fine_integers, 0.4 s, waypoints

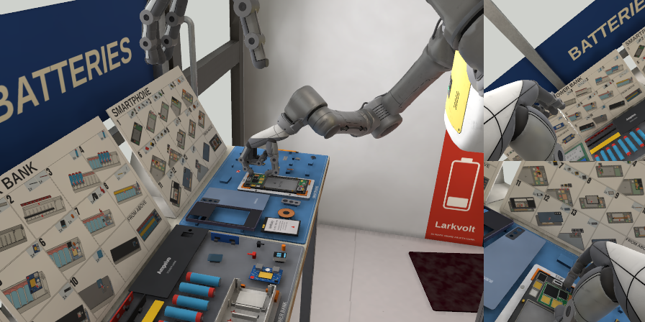R 565 -71 887, 2 17 -98, 100 -1 2, 17, tips 16 28 122, 17 74 124, 7 47 80, -11 43 72. L 483 506 1346, 0 0 -100, -100 0 0, 104, tips 9 10 133, 25 -112 135, 6 -113 135, -11 -113 131. Base. Camera 299 1016 1464, 25 -87 -43, -96 -27 -1
56498,-7148,88732,-21533,-21273,-2138,1684,1593,2755,12188,1735,7385,12385,665,4734,8027,-1064,4347,7168,48311,50572,134570,22199,-22193,1,10370,877,989,13310,2490,-11247,13484,646,-11255,13531,-1139,-11327,13128,0,0,0

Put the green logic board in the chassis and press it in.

56565,-7225,88387,-21405,-21299,-1961,1665,1555,2776,12180,1717,7429,12379,662,4756,8042,-1063,4347,7179,48318,50575,134564,22196,-22187,3,10370,877,989,13310,2490,-11247,13484,646,-11255,13531,-1139,-11327,13128,3,13,3
